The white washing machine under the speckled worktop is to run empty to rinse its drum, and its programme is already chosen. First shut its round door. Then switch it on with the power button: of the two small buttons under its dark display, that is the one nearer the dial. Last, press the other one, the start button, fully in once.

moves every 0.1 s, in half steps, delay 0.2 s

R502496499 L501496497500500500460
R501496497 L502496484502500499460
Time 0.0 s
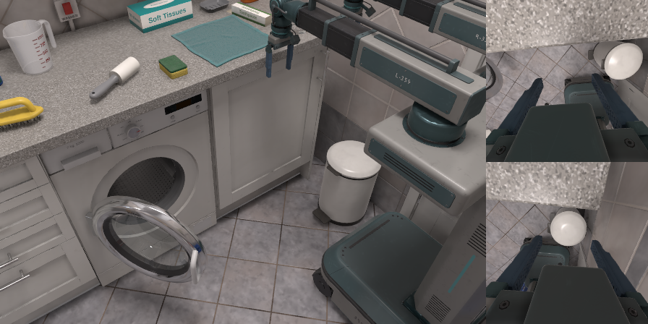C544 R596694619500600500580500559080e611632599 L528694570500600500581500558080e542632549

R502496495 L500496461504500498460
R503496492 L493496433505500498500
R505496491 L483496411509500496500
R508496492 L472496401509500496500
R508496492 L462496399509500496460
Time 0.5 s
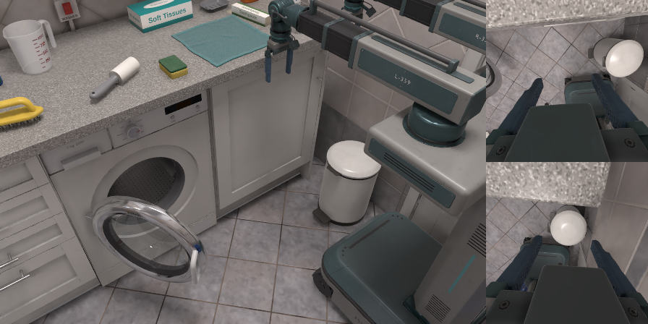C544 R596694618500600500580500559080e612632598 L526694558502600504581496558072e541632536

R507498490 L455496402509500496460
R505498491 L452496405509500496460
R507496490 L449494409507500497462
R507496490 L447494408507500497500
R507496490 L445494408507500497500
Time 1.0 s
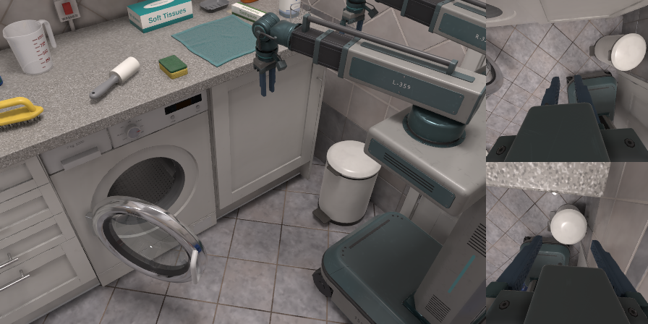C544 R598694616500600500580500559080e613632596 L512694530507599513581487557002e530632510

R508498492 L443496409507500497500
R508498492 L442494412507498497500
R507498490 L440494413507498497500
R507498490 L440494413507500497500
R507498490 L440494413507500497500
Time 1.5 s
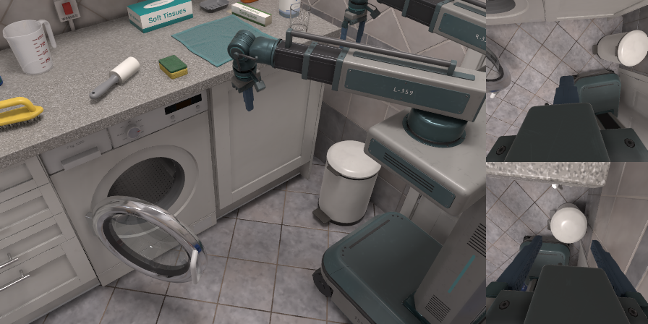C544 R599694614500600500580500559080e615631594 L498693509510597520580480557000e515631487

R508498492 L438492414507500497500
R508496492 L436492414507500497500
R508496492 L436492414507500497500
R507498490 L437492416507500497500
R507498490 L436492414507500497500
